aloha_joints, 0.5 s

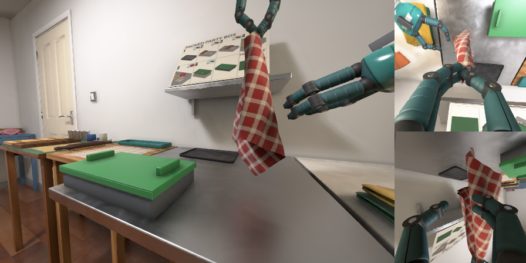R joints 76 74 -38 139 46 -46 -42, 502 -50 184, 62 69 -38, -74 67 0, 43, tips 0 -31 145, 12 30 146, -12 30 146. L joints 150 45 -76 67 -66 108 149, 521 37 372, 12 -5 -99, 4 100 -5, 0, tips 0 8 146, 12 -4 147, -12 -4 147. Torso joints 370. Base. Head 24 4. Camera 177 37 158, 91 40 -7, 40 -92 0
[2.620, 0.783, -1.324, 1.169, -1.150, 1.887, 2.596, 0.00, 0.000, 0.008, 0.146, 0.012, -0.004, 0.147, -0.012, -0.004, 0.147, 1.323, 1.294, -0.667, 2.430, 0.799, -0.805, -0.735, 0.34, 0.000, -0.031, 0.145, 0.012, 0.030, 0.146, -0.012, 0.030, 0.146, 0.370, 0.000, 0.000, 0.000, 0.415, 0.069]

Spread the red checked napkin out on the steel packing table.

[2.621, 0.779, -1.331, 1.153, -1.141, 1.892, 2.649, 0.00, 0.000, -0.004, 0.141, 0.012, 0.006, 0.143, -0.012, 0.006, 0.143, 1.376, 1.188, -0.699, 2.415, 0.736, -0.909, -0.698, 0.35, 0.000, -0.031, 0.145, 0.012, 0.029, 0.146, -0.012, 0.029, 0.146, 0.370, 0.000, 0.000, 0.000, 0.415, 0.070]
